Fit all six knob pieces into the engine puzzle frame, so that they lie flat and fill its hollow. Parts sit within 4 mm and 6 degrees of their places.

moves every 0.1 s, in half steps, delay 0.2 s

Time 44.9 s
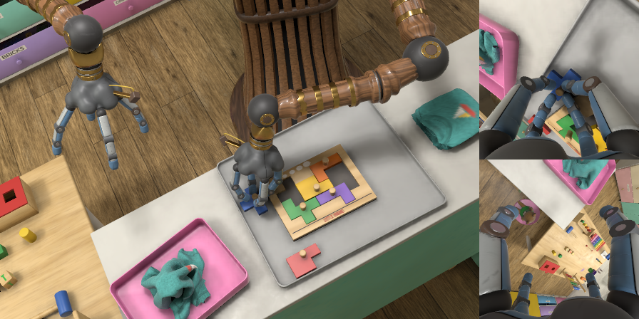C559 R367777431483591463413468461195t500390679i609500679m500609679r391500679e320729542 L455841414479591464470529591022t500520678i522500679m500479679r478500679e570779469

Li494500500m500506500
Li494500500m500503500
Lt500499500i498500499m500502499r502500500
Lt500494498i491500494m500509494r510500496
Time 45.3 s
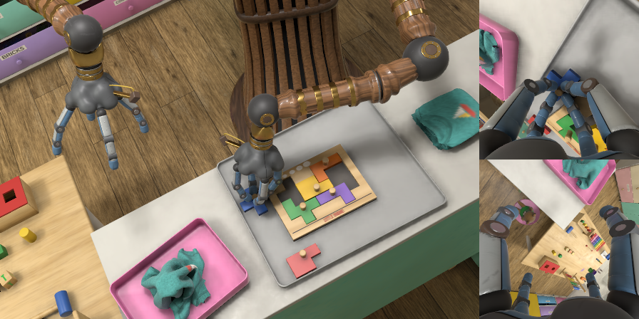C559 R367777431483591463413468461195t500390679i609500679m500609679r391500679e320729542 L455841414479591464470529591016t500519678i517500680m500483680r479500679e570779469

Lt500488494i483500488m500517489r518500490
Lt500486492i478500486m501522486r523500487
L502496502i480500487r518500489
L502484502t500489494i483500490m501518489r514500492
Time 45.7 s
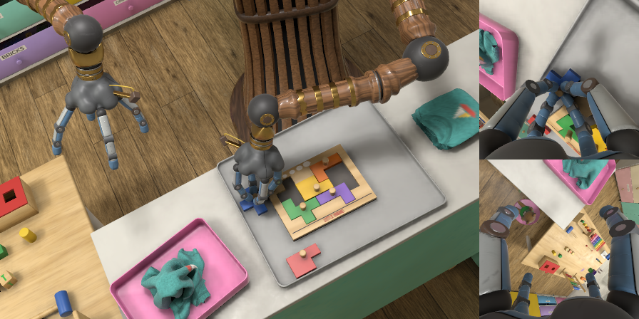C559 R367777431483591463413468461195t500390679i609500679m500609679r391500679e320729542 L455841414479591464470529591012t500517678i515500678m499485678r482500678e570779469

L502468502t500492496i487500492m501514492r511500494
L506440503
L518418504r511500494e513460493
L547430508500502500500t500490495i486500492m502516491r512500493e540466501
